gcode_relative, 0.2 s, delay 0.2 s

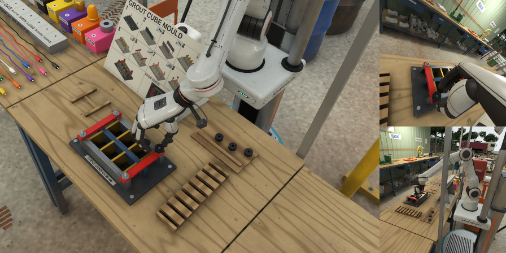R 622 83 99, -1 1 -100, 74 -67 -1, 33, tips 16 39 176, 34 94 178, 9 93 178, -14 57 94, -31 55 84. Base. Camera 1090 584 1011, -50 -40 -77, -69 72 7

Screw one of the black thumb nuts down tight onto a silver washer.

G91 G1 X0.3 Y0.2 Z-0.3 A0.0 B0.0 C0.0 S33.8
M100 (thumb) 1.3 2.5 -0.3
